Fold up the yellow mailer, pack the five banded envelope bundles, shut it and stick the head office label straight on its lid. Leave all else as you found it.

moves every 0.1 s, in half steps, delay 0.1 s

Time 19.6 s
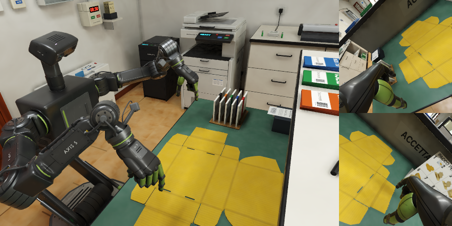C531 R481625361489599505590512457057t515497625i516595625m506544574r490540566l478539560e402613350 L517621481494600503409493541048t515497626i516411627m506456573r490460565l479461558e480615550

R523504492500500502500t500508501i500493501m500500499r500500499l501500499 L537510465t499499499i499503497
R523504492t500504500i500496498m500499500r500501500l501500500 L537508465500500502500t500495500
R525504492502500500500t500503497i500495494m500500501 L539510465502500502500t500495498i500506494
R525506492t500502496m500500501 L539510465502500502500t500494495i500503495
R525508492500500502500t500504492i500497492 L539510465502500502500t500495493i500504493
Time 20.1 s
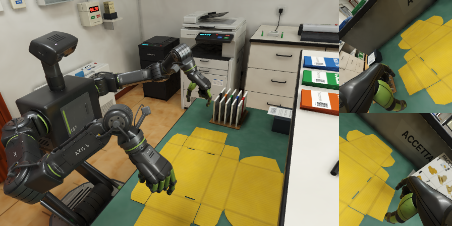C531 R488627359487599506590514458046t515504624i515587623m506543574r490540566l479539560e407612353 L529625471490599505410489541047t515497624i515413622m506456574r490460566l478461559e484615538

R525510492500498502500t500504493 L537510465502500502500t500496494
R527512490t500505492i500496493 L539512465502500502500t500495491i500504492
R527516490500500500500t500506497i500496499m500500499r500500499 L539516465502500502500t500494496i500503500
R529522490500500502500t500511498i501490498m500500497r500500497l500500498 L541522463500500502500t500490498i501509499m500500497r500500498l500500498
R531536488t501504493i501497494m500500499r500499500l500501500 L543542465500498502500t501497494i501503495m501500500r500500501l501500500
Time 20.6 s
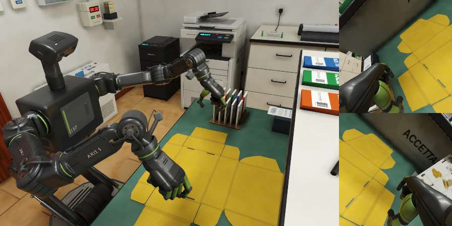C531 R496630356485599506590516459036t515511614i515581613m506544575r490541566l479539560e413612357 L540629462486599507410485541035t515488613i515419613m506456574r490460566l478461559e486613524

R533552487500500500500t500504499i501496498m500500499r500500499l500501499 L543562467502498502500t500495499i501506497m500500499r500500499l501500500
R531570486502500500500t500496498i500503496m500500502r500500502l500500501 L536578477t501489497i502511496m500500498r500499498l500500498
R525580490t499500500i500499499m500500501r500500501 L527584484t499502501i499499500m500500501r500500501l500500501e499532484
R517570491t500508498i501493497m500500498r500500498l500500498 L519572491t501495496i501504495m500500499r500500499l500500499
R510546495t500500499i500500499m500500501r499500500l501500500 L510548495t500508497i499491498m500500502r500500502l500500502
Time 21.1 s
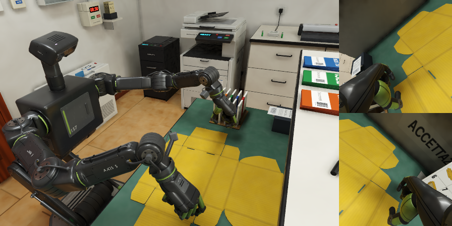C531 R505647353483598508589518459029t515516611i516577609m506544574r490540566l479539559e418618362 L551647454484598508410482540018t516477611i517430610m506456572r490459564l479461558e486617513

R504524498t501498497i500504499m500500501r500500501l500500501 L502526498t500505497
hold
hold
Rt500499499
L498498502
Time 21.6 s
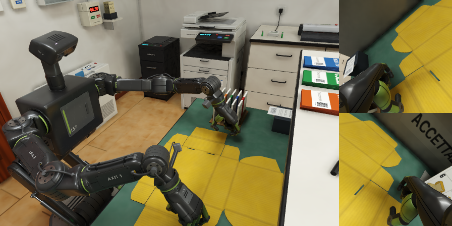C531 R507654352484598507589518459030t516516607i516579607m506544574r490540566l478539560e419621362 L553654453484598507410483540030t516484607i516422607m506456574r490459566l479461560e486621512

hold
L498496502
L496496504
hold
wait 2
R496508502 L498506500
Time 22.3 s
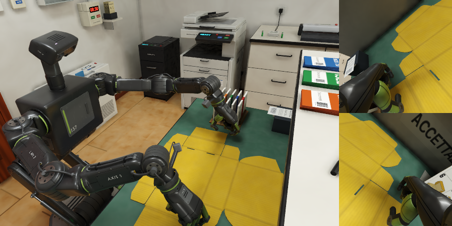C531 R507654352484598507589518459030t516516607i516579607m506544574r490540566l478539560e419621362 L553654453484598507410483540030t516484607i516421607m506456574r490459566l479461560e486621513

R496518500 L496518500
R496530498 L494530500
R496534500 L494534500
R496530502 L496530500
R496522500 L498520500
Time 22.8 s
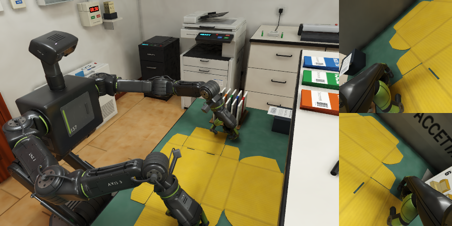C531 R506660351484598507589518459030t516516607i516579607m506544574r490540566l478539560e418625361 L552660453484598507410483540030t516484607i516421607m506456574r490459566l479461560e486624514

R496514500e498502498 L498514500
R498508502 L498510500
R498504502
hold
hold
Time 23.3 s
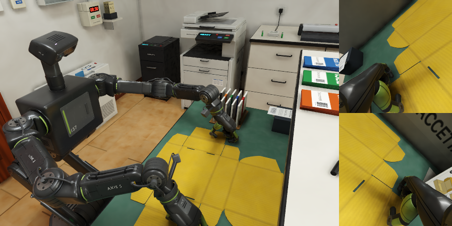C531 R506664351485599507590517459030t516516607i516578607m506544574r490540566l478539560e417626360 L552663453485599507410483540030t516484607i516422607m506456574r490459566l479461560e486627514

R494502504i499500501 L494500504
R487500507 L488498505i500499501
R475498512i499500502 L477496510
R465498517 L467496517i500500502
R452500522 L456496521
R442500528 L448498524500502502500e496508554
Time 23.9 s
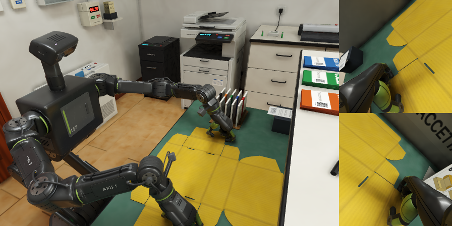C531 R502663353485599507590517459030t516516607i516579608m506544574r490540566l478539560e412627357 L548663455485599507410483540031t516484607i516421608m506456574r490459566l479461560e486628520

R433502533 L440500529i500501500
R427502536500502502500i500499500 L433500533500502502500
R423502538 L427500535500504502500
R423502536502502502500 L429500535
R423500536i500499500e450498478 L433498535
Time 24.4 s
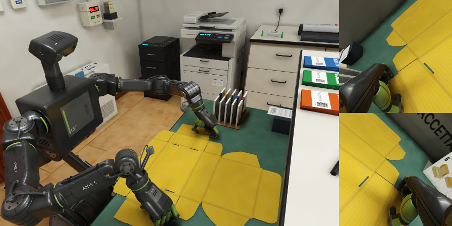C531 R484663362485599506589516458030t516516607i516579608m506544574r490540566l478539560e398631348 L531663463485599507411483542030t516484607i516421608m506456574r490459566l479461560e484632536

R427500536502502504500 L437498531502502502500i500500499
R444500528 L452498522
R467498517 L471498514
R490488505 L492484503
R504470498 L506464496
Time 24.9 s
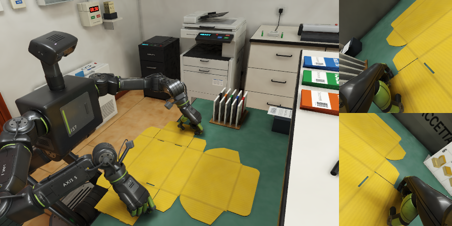C531 R468663369484599507588517457030t516516607i516578608m506544574r490540566l478539560e387631344 L517663470485599508411483543030t516484607i516421607m506456574r490459566l479461560e480633547

R504440498500500500500 L506438498
R498418502i500501500 L498420502e509462489
R494422504 L494426504e507464492
R496446502 L496448502e505476492
R498472500 L498474500
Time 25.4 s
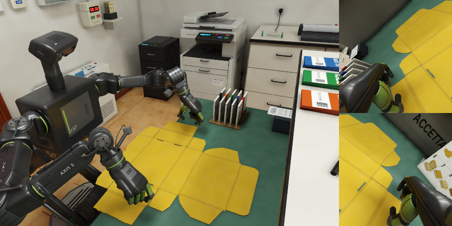C531 R468648370484598507588517457030t516516607i516578608m506544574r490540566l478539560e391625344 L517647470484598508412483543030t516484607i516421607m506456574r490459566l479461560e482626544

hold
hold
L498496502
R498498502 B499500500
B490501499
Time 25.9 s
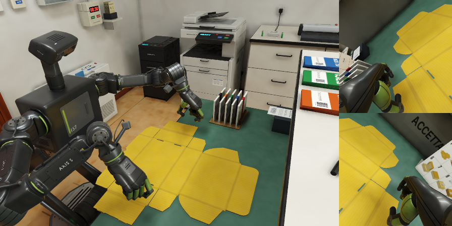C531 R468645369484598507588518457030t516516607i516579608m506544574r490540566l478539560e392623344 L517644469484598508412482543030t516484607i516421607m506456574r490459566l479461560e483624543

B476502496
B462503494
L490492505498500498500 B454503494
B454503494
B464503495
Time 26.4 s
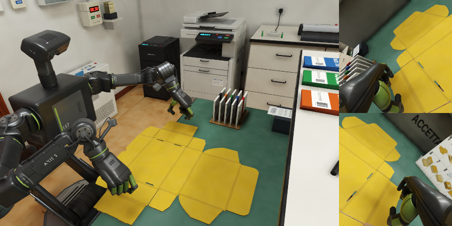C531 R453644375484598508588517455030t516516607i516579608m506544574r490540566l478539560e376623351 L503644475485598508412483545030t516484607i516421607m506456574r490459566l479461560e470624549

B480502497
hold
hold
hold
hold
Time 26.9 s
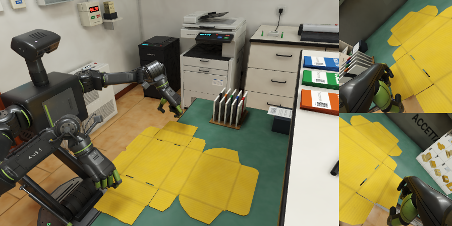C531 R444645379484598508587518455030t516516607i516579608m506544574r490540566l478539560e367623356 L495645478484598508413482545030t516484607i516421607m506456574r490459566l479461560e462624553

hold
hold
hold
hold
R509500515500492498500t500499501 L498500506496506498500
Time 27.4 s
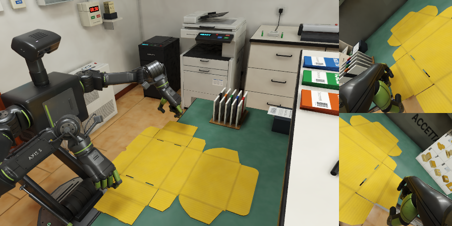C531 R443645379484598508587518454030t516516607i516579608m506544574r490540566l478539560e366623356 L495644478485598508413483545030t516484607i516421607m506456574r490459566l479461560e462624553

R520500532500484498500t499498502i499501502 L495500512490512493500
R530500548500476496500 L494504520487520489500
R539502561500470496500t499498502i499502503 L494506524483526487500
R545504566500466496500t500498502 L494506524481528486500
R545504566500466494500t500498503i500502503 L494506524481526486500
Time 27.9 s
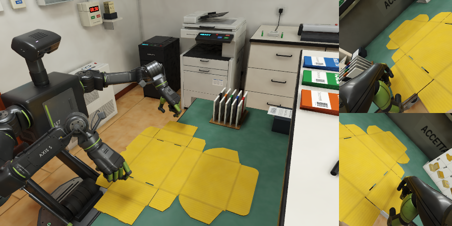C531 R450645389485599505594516470033t515514609i515580610m506544574r490540566l478539560e373624359 L494645481493600501419494559030t516484607i516421607m506456574r490459566l479461560e458628563

R543502564502466494500 L492506523483526487500
R543502564502466494500t500498503i500502503 L492506523483528487500
R545504564500466494500 L494506524481528486500
R543504564500466494500t500499502i500502503e542500529 L496506524481526488500
R543502564502466494500t500499502 L494506522483526489500
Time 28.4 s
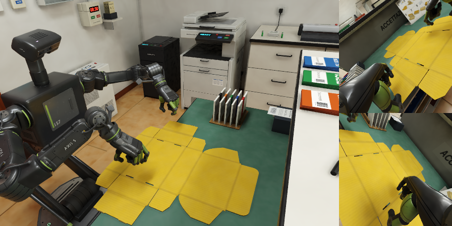C531 R463647407488599502599512503038t515511613i515583614m506544574r490540566l478539560e386626367 L494648487504599484438515577030t516484607i516421607m506456574r490459566l479461560e448631579

R543502564502466494500t500498504i500502504 L492506521483528487500
R543504564502468494500i500501502 L494508524481528486500
R543504564500468494500t500498503i500502503 L496512524481528486500
R543504562500466494500t500499502 L496518522481528486500
R543502562502466494500t500498502i500502503 L496528520483526487500
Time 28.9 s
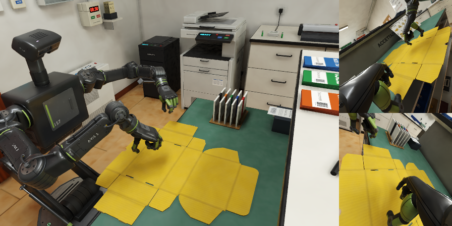C531 R476649425492600500593507535042t515508618i515586619m506544574r490540566l478539560e398627378 L493650493510593465463536586030t516484607i516421607m506456574r490459566l479461560e437630590

R543502564502466494500t500500502 L497542512489518489500
R543502564501466492500t500498503i500502503 L500556502492510493500
R543504562501466492500t500499503 L503552486496506498500
R542504559502468494500t500497503i500501503 L506540472
R534512551502474496500t501498502 L511520463
